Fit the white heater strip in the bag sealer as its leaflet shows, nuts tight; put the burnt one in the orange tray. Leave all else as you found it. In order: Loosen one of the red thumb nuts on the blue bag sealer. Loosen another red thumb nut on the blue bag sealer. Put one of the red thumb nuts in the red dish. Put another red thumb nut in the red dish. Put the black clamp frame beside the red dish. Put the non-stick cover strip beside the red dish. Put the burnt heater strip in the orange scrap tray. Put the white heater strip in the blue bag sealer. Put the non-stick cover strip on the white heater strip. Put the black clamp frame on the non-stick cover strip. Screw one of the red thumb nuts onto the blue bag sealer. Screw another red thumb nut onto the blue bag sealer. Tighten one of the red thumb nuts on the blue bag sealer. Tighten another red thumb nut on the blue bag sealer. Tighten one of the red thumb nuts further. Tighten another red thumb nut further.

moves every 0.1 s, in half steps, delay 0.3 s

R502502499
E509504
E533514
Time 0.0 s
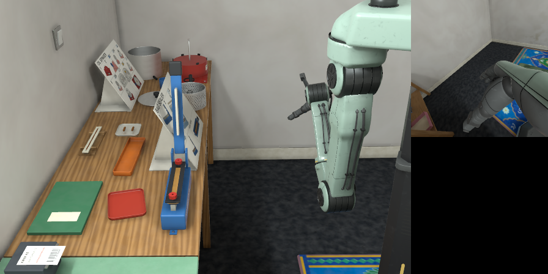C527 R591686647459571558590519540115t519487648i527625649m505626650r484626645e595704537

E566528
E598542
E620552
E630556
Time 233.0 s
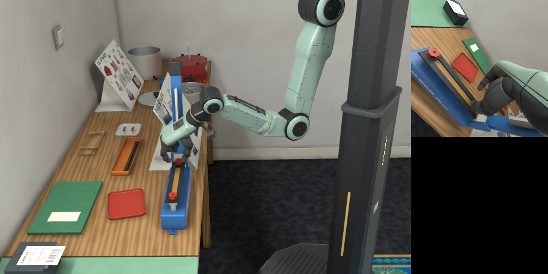C527 R467694584495597525403500478019t519530649i520583650m508553589r487548580e571676609

R499504408479452492500
R497506408477452494500
R496516422481460494500
R499528443485470495500
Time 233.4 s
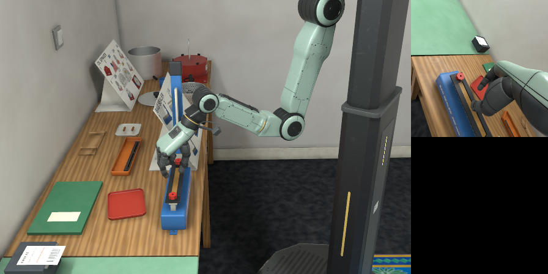C527 R466695565494599511414500448019t519530649i520583650m508553589r487548580e567675607

R500536467491482496500
R502534488
R502528498498498500500
R502520500498496502500
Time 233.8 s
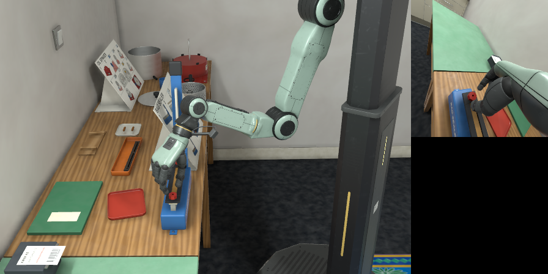C527 R465699550497600498432496427019t519530649i520583650m508553589r487548580e561673605

R502510500
hold
R502502498
hold
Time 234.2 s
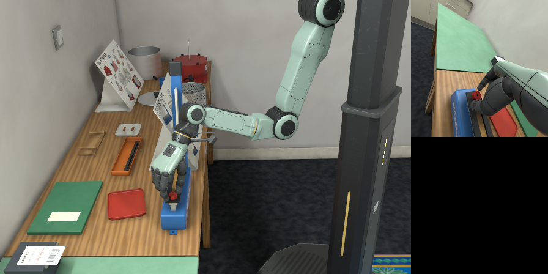C527 R465704549497600496434495425019t519530649i520583650m508553589r487548580e562673606

Rt500501500i500498500
Rt500504500i500495500
Rt500508500i501492500
Rt500511500i501490500
Rt500510500i501494500
Rt500503499i500496499
Rt502516494i503482494m500499498r500500498
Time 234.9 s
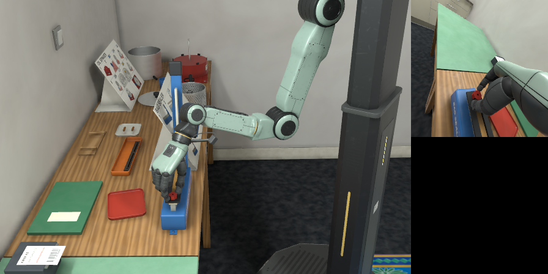C527 R465704549497600496434495425014t519533649i521579650m508553589r487548580e562673606

Rt503529488i505469487m500500496r500500496
Rt504536484i507464483
R505502497500510500500t504536485m500500496r500500496
R505502495502522500500t506536485i501465483m500500496r500500497
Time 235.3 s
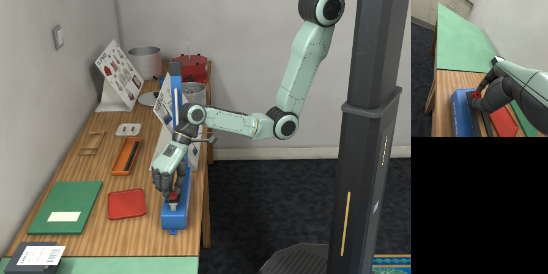C527 R465704549497600496434495425008t520536649i521575650m508553588r487548579e562673606

R502502498502538500500t510536486r500500497
R502502500500552500500t512536485m500500496r500501497
R500502502500550500500
R502502502502536500500t515537485i507466484m500500496r500501497
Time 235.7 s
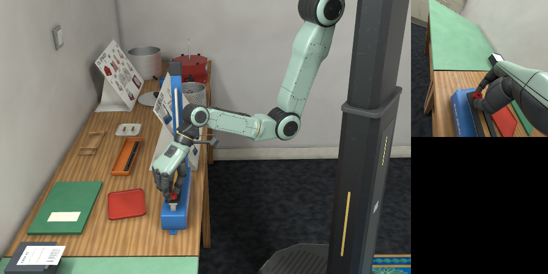C527 R466704549497600497423496437007t513537648i521573650m508553582r487548573e565674605

R502502502502520502500
Rm500500497r500501497
R502502500500502500500m500501498
hold
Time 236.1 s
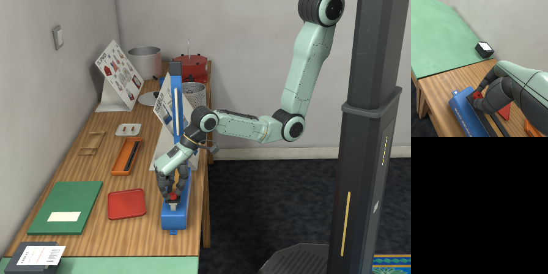C527 R465704549496600498408496460007t515537648i521573650m508553578r487550570e568674604

Rt513537485m500501499r500502499
R502502500502510500500
R502502500502524500500
R502502500500540500500
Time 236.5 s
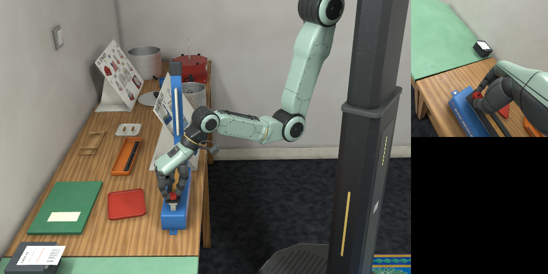C527 R466704549496600498408496461008t515537648i521573650m508554576r487550568e568674604

R502502500500552500500t515537485i507467485
R504502501500550500500
R504502501502538502500
R504502501502522500500
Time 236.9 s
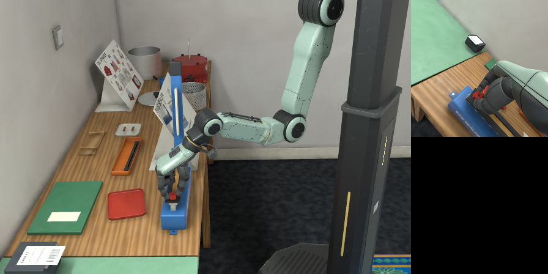C527 R465704549496600499401496487008t513537648i521573650m508554576r487552567e568674601

Rt517537484
hold
hold
R504502501500514500500
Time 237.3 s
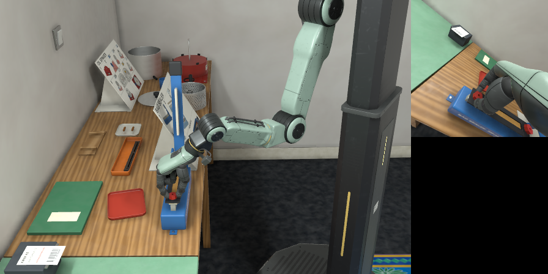C527 R465704549496600500400496505008t514537648i521573650m508554576r487552567e567673599

R504502501500528500500t518537484
R504502501502544500500
R504502501502554500500
R504502501500548500500t519538484
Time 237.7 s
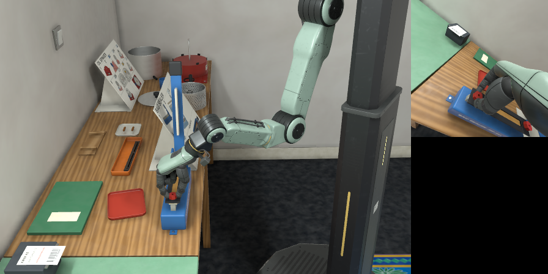C527 R465704549496600500401496512007t514537648i521573650m508554576r487552567e567673598

R504502501500536500500
R504502501502522498500
Rt522538484
hold
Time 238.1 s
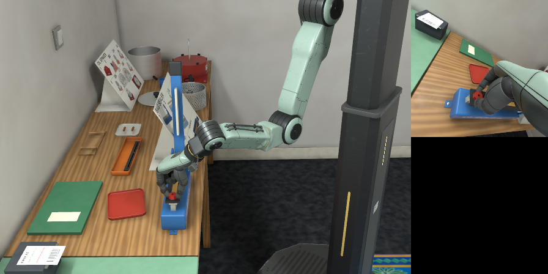C527 R465704549496600501410495543008t513537648i521573650m508554576r487552567e563671592

R506502501500502500500
Rt523538483i506468486
Rt517530489i504475490
Rt507510498i501491498
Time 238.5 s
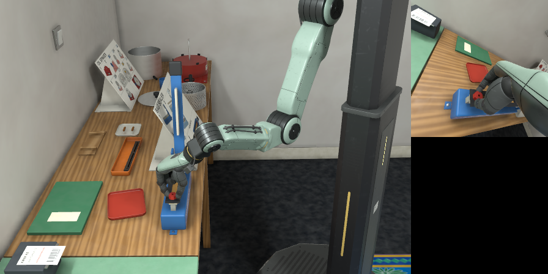C527 R465704549496600503412495548007t512537648i521573650m508554576r487552567e561669590

Rt499500500i499500500
Rt498499500
Rt499499500i500500499
Ri500500499
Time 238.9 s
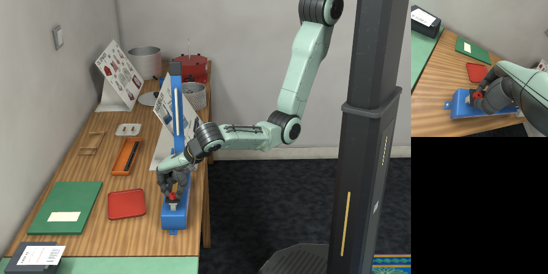C527 R465704549496600502413495548009t514537648i521574650m508554576r487552567e561670590

Rt500497499i500502499
Rt502492500i499506500m500499503r500498503
Rt505491500i498508500m500498508r500497507
Rt506495501m500498509r500497508
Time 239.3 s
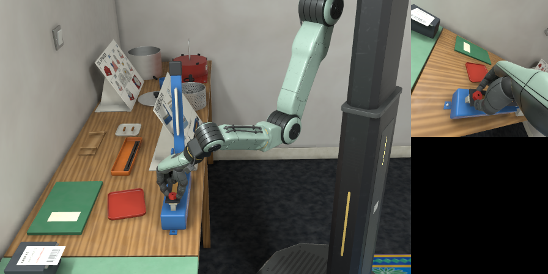C527 R466704549496600502413495549011t512536648i521577650m508554576r487552567e561669590

R502500498500498500500t505500501i500501500m499499509r500498508
R500498498500484500500r500499505
R500498500500468500500r500500504
R502500500500450500500m500501502
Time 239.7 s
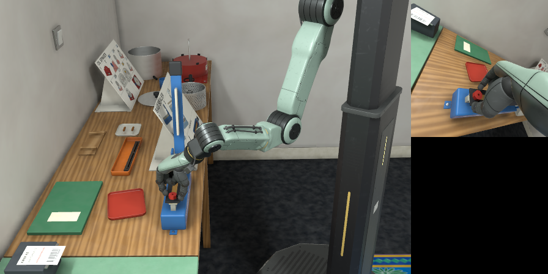C527 R466704549496600503413496549022t517527648i520585650m509552584r487549575e561670590

R504500501500434500500m500501502
R502500500498430500500
R502502500498432502500
R502502500498434502500
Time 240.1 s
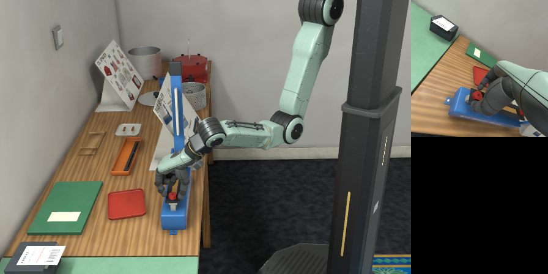C527 R466704549496600502401496514019t519529649i520583650m508552589r487549580e566673597

R502502500498436500500
R500500500498442500500
R500502500498452500500
R500504498498466500500
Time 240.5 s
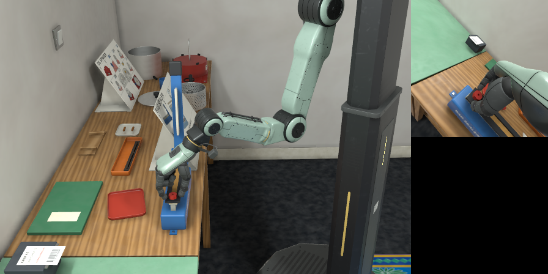C527 R466704549496600499405496470020t519529649i520583650m508552589r487549580e568674603

hold
R502502498500496500500
Rt500501500
hold
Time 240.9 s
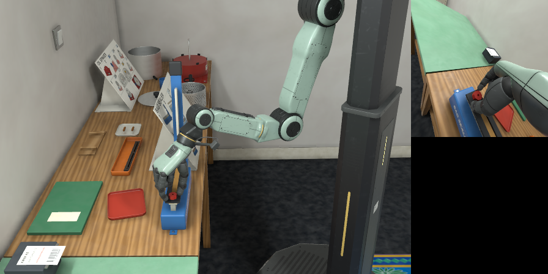C527 R465704549497600498419496442020t519529649i520583650m508552589r487549580e565674605

Rt500503500i500498500
Rt500506500i500495500
Rt500509500i501492500
Rt500501500i501489500
Rt500503499i500498499
Rt501515496i501488496m500500498r500500498
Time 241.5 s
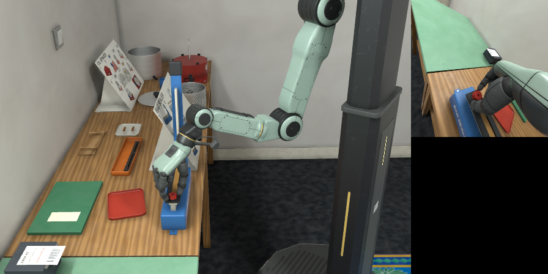C527 R466704549497600498419496441017t520531649i520582650m508552589r487549580e565674605

R502504500t503530490i504477490m500500496r500500496
Rt504537485i506469486
R502502498500506502500i506469486m500500496r500500496
R500502498500516502500i506467486m500500496r500500497
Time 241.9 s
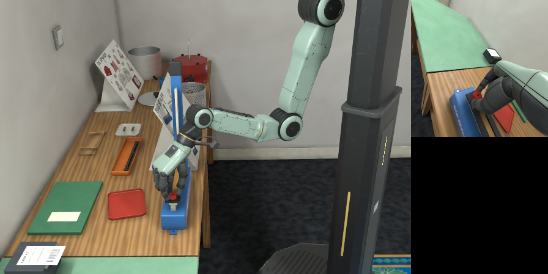C527 R465704549497600498419496441010t519535648i521575649m508553589r487549579e565674605

R500502498500530500500m500500496r500500497
R500502498500546500500m500500496r500501497
R500502498500552500500m500500496r500501497
R502502498502544502500t509535486r500501497
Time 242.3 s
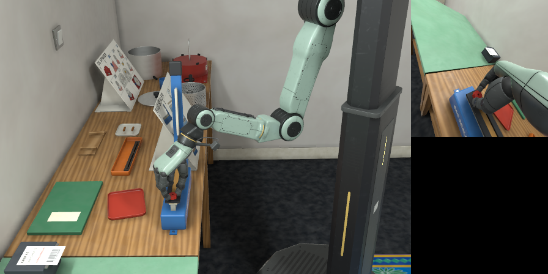C527 R466704549496600498416496446007t519538648i521575649m508553584r487549574e566674605

R502502500502528502500m500500497r500501497
R500502502502514500500t514535486i504469486m500501497r500501497
hold
Rt516536485m500501498r500501499
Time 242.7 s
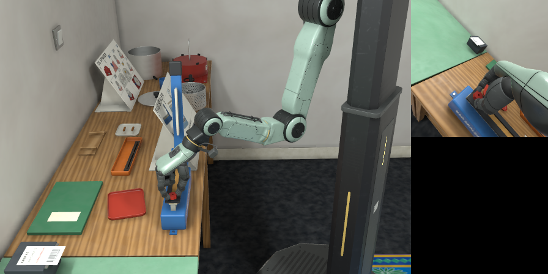C527 R466704549496600499403496477006t512538647i523573649m508553579r487550571e568674603

hold
R501502504t511522493i503481493
Rt502504499i501497499m500500501
Rt500499500i500501500r500499500
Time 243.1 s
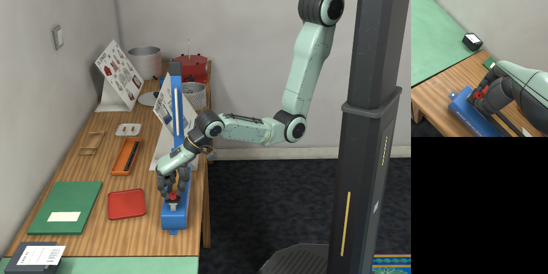C527 R466704549496600500402496483007t511538647i522573649m508554576r487551568e568674602

hold
Rt500499500
R502502502500500500500i499500500
Rt500496500i499503500
Rt504490500i498509500m500499505r500499505
Rt506489501i497512500m500498509r500499506
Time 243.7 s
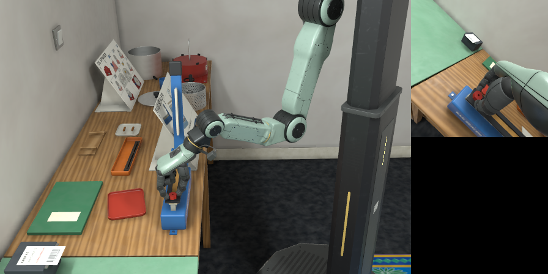C527 R466704549496600500402496483010t512536648i523576649m508554577r487550568e568674602

Rt507493501i498508500m500498509r500499507
Rt504499500i499502500m500500507r500499507
Rt502502500i500497500m500500503r500499506
R502498498m500500503
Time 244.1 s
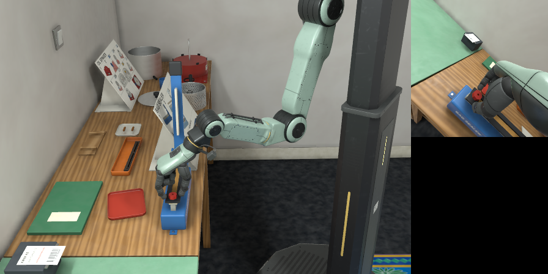C527 R465704549496600500402496483024t516526648i520586650m508552583r487549573e568674602

R502490498m500500502
R505472497500498502500
R510444492496496509500
R521432484494490519500
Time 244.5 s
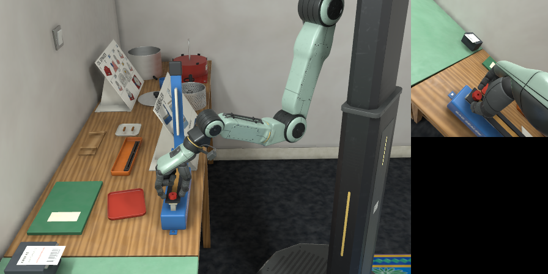C527 R466703549496600500402496483022t519527648i520585650m508552589r487548579e568674602

R535446476490484531500
R544462472487480538500
R544470470486476544500
R544474470484476544500
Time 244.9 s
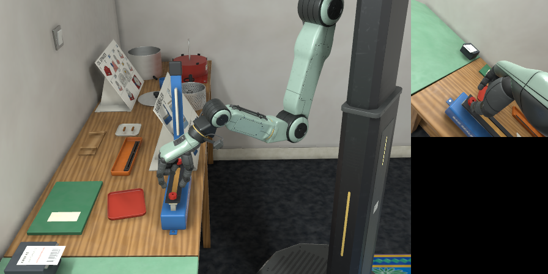C527 R468691547485599495404484478022t519527648i520585650m508552589r487548579e570675603

R544476470484478544500
R540480473485480538500
R531488477489484528500
R519494485493490517500
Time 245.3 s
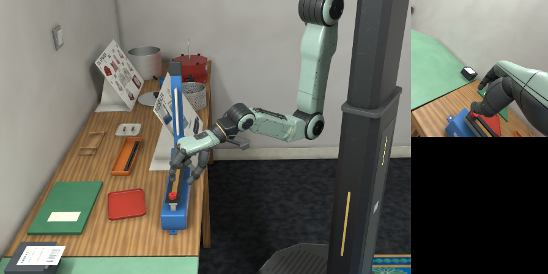C527 R476684540457588480419452466022t519527648i520585650m508552589r487548579e586678613

R510500492497496507500
hold
hold
hold
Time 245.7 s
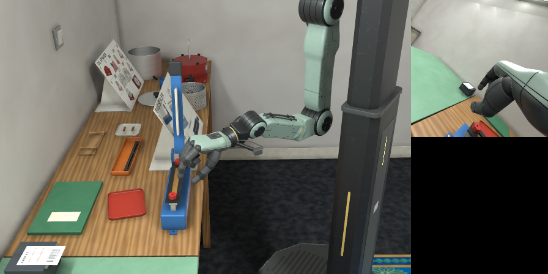C527 R480680536444577470432436463022t519527648i520585650m508552589r487548579e596678620

hold
hold
hold
R503504496
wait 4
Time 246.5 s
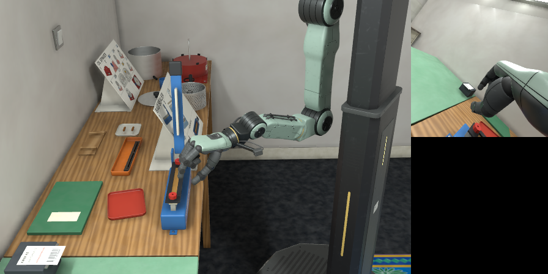C527 R480680536444577469433436463022t519527648i520585650m508552589r487548579e596678621

hold
hold
hold
hold
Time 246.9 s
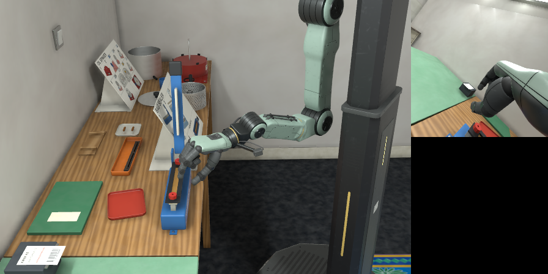C527 R480680536444577469433436463022t519527648i520585650m508552589r487548579e596678621

hold
hold
hold
hold
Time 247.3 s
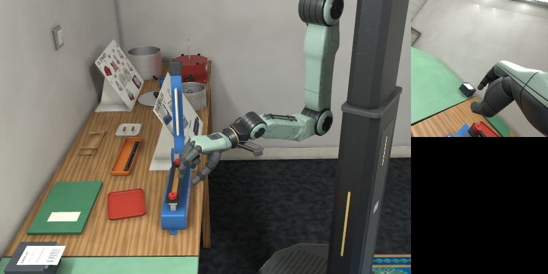C527 R480680536444577469433436463022t519527648i520585650m508552589r487548579e596678621

done
